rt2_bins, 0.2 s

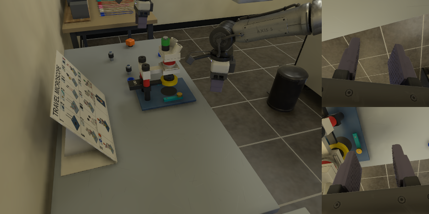R 441 -55 298, 12 0 -99, -1 -100 0, 47. L 280 410 233, 0 0 -100, -45 -89 0, 44. Base. Camera 645 1016 694, -21 -74 -64, -96 27 -1

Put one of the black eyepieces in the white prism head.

0 139 101 103 128 123 128 126 128 128 128 128 128 128 137 128 128 128
